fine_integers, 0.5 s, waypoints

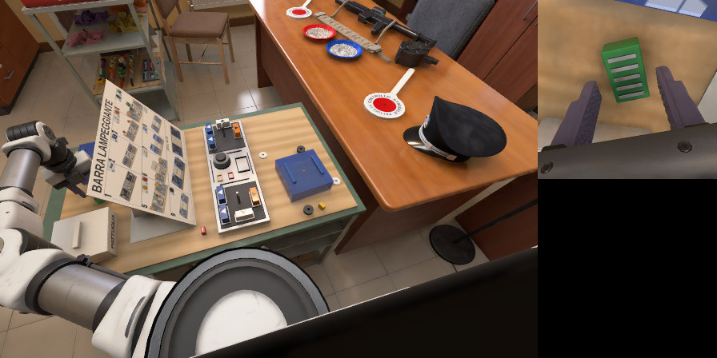R 754 419 59, 0 0 -100, 46 -89 0, 52. Base. Camera 239 -18 672, 54 -15 -83, -26 -97 0
75368,41941,5862,-30514,-7441,78,5196,0,0,0

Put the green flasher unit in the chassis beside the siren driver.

75367,41904,3331,-30517,-7441,96,1196,1,9,-1
